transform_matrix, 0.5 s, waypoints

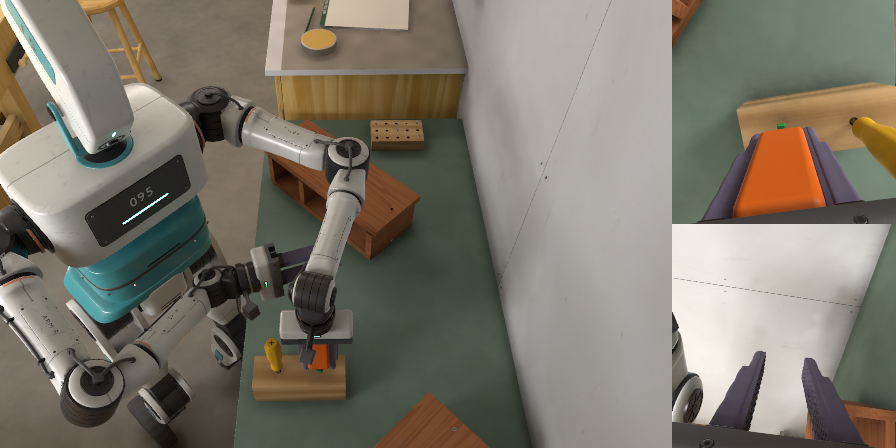R 400 240 217, 48 88 0, 0 0 -100, 40. L 505 82 113, 1 0 -100, -73 -69 0, 42. Base. Camera 877 -251 1180, -43 45 -78, 73 68 -1
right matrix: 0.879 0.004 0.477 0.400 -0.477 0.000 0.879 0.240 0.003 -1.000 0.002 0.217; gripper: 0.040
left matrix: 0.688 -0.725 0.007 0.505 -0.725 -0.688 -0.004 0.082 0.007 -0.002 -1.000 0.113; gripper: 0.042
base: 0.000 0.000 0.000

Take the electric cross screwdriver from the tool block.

left matrix: 0.688 -0.726 0.006 0.505 -0.726 -0.688 -0.004 0.082 0.007 -0.002 -1.000 0.142; gripper: 0.032
